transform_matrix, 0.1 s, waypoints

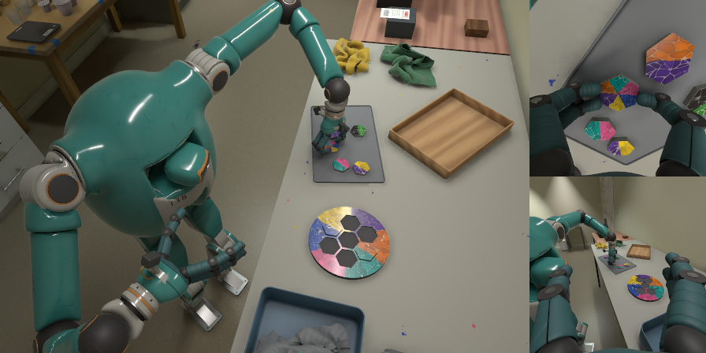R 378 -124 343, -5 100 -7, 100 5 4, 126, tips 0 -75 146, 12 74 147, -12 74 147. L 303 463 13, 0 -1 -100, 25 97 -1, 42, tips 0 32 130, 12 -28 130, -12 -28 130. Base. Camera 705 -303 937, -43 45 -78, 78 62 -6
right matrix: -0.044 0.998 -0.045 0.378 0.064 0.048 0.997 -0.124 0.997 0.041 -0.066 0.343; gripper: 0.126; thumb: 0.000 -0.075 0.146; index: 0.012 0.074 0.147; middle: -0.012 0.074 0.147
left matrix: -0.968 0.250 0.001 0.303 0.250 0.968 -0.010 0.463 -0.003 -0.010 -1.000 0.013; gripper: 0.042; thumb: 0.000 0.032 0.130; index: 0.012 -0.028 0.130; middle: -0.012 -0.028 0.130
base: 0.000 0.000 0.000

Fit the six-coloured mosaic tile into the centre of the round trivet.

right matrix: -0.048 0.998 -0.046 0.377 0.065 0.049 0.997 -0.124 0.997 0.044 -0.067 0.344
left matrix: -0.970 0.242 0.004 0.305 0.242 0.970 0.002 0.461 -0.003 0.003 -1.000 0.032; gripper: 0.027; thumb: 0.000 0.024 0.127; index: 0.012 -0.021 0.129; middle: -0.012 -0.021 0.129
